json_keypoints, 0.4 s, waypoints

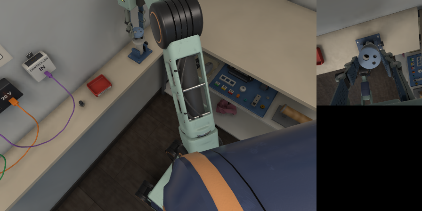R 528 -301 158, 0 -1 -100, -1 -100 1, 55. Base. Camera 44 178 756, 28 -37 -89, -79 -61 0
{"arm": {"points": [528.9, -300.3, 277.7, 528.7, -263.8, 157.4, 528.3, -338.6, 158.0]}, "base": [0.0, 0.0, 0.000]}

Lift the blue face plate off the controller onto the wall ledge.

{"arm": {"points": [531.5, -238.2, 288.6, 531.2, -206.8, 168.4, 530.9, -271.2, 168.8]}, "base": [-0.1, 0.1, 0.000]}
